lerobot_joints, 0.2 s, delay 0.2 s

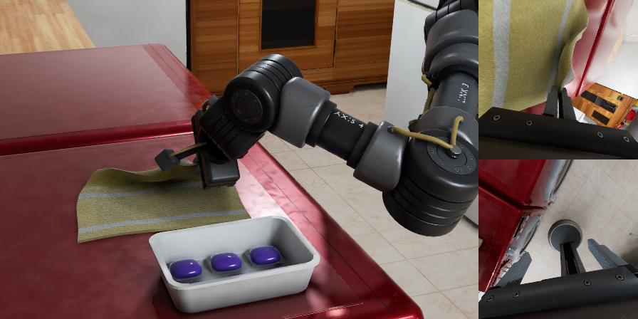R joints 156 -4 -119 101 -37 58 -153, 385 25 1257, 0 0 -100, 0 -100 0, 110. L joints -34 70 54 110 -71 22 -33, 408 508 1041, 55 -56 -62, 43 -45 78, 5. Torso joints 755. Camera -110 1457 1523, 39 -83 -40, -90 -44 1
{"right_j1.pos": 156.5, "right_j2.pos": -3.9, "right_j3.pos": -119.3, "right_j4.pos": 101.4, "right_j5.pos": -36.6, "right_j6.pos": 58.0, "right_j7.pos": -153.2, "right_grip.pos": 100, "left_j1.pos": -33.7, "left_j2.pos": 70.2, "left_j3.pos": 53.9, "left_j4.pos": 109.9, "left_j5.pos": -71.1, "left_j6.pos": 22.2, "left_j7.pos": -33.2, "left_grip.pos": 5, "t1.pos": 755.4}

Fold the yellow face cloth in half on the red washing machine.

{"right_j1.pos": 156.5, "right_j2.pos": -4.0, "right_j3.pos": -119.4, "right_j4.pos": 101.2, "right_j5.pos": -36.6, "right_j6.pos": 58.0, "right_j7.pos": -153.3, "right_grip.pos": 100, "left_j1.pos": -45.7, "left_j2.pos": 74.9, "left_j3.pos": 66.5, "left_j4.pos": 109.1, "left_j5.pos": -79.9, "left_j6.pos": 21.4, "left_j7.pos": -34.1, "left_grip.pos": 6, "t1.pos": 755.1}
